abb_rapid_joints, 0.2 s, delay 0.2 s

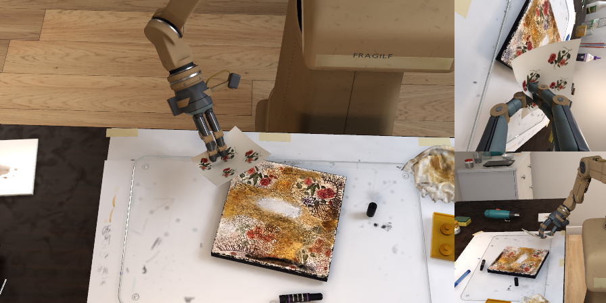R joints 68 82 65 39 74 -161, 347 -257 77, 66 39 -63, 56 29 77, 0, tips 0 -5 123, 10 4 124, -10 4 124. Torso joints 486. Camera 1052 -206 1199, -53 -2 -85, -4 100 0
MoveAbsJ [68.5,81.6,64.9,38.7,73.6,-160.6], vmax, fine, tool0;
g_MoveTo 0.0;
Set_thumb [0.0,-4.6,123.1];
Set_index [9.7,3.7,123.7];
Set_middle [-9.7,4.0,124.3];
Set_torso [486.1];

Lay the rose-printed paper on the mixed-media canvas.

MoveAbsJ [56.1,86.6,51.8,29.5,77.9,-153.3], vmax, fine, tool0;
Set_thumb [0.0,-2.1,121.2];
Set_index [9.7,0.5,122.3];
Set_middle [-9.7,0.9,122.3];
